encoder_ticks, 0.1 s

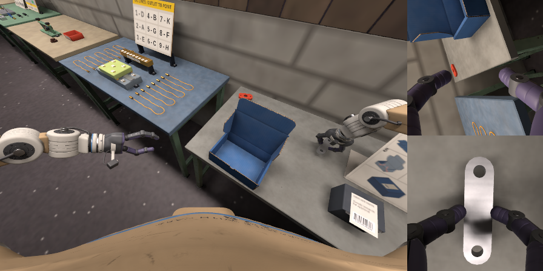R joints 85 58 -121 67 -45 -10 -116, 441 -599 840, 24 -29 -93, -77 -64 0, 26, tips 0 -18 145, 0 25 145. L joints 63 74 -91 119 -17 13 58, 363 191 977, 30 -82 -50, -17 47 -87, 54, tips 0 35 146, 0 -35 147. Torso joints 552. Base. Head 0 54. Camera 91 -1 1411, 58 0 -81, 0 -100 0
3015,2705,671,2813,1531,1938,726,26,0,-18,145,0,25,145,2764,2888,1008,3401,1859,2193,2705,54,0,35,146,0,-35,147,552,0,0,2048,2047,2666

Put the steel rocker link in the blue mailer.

3069,2732,680,2864,1474,1922,730,11,0,2,136,0,-4,133,2764,2888,1007,3401,1859,2193,2705,54,0,36,146,0,-35,147,552,0,0,2048,2047,2666
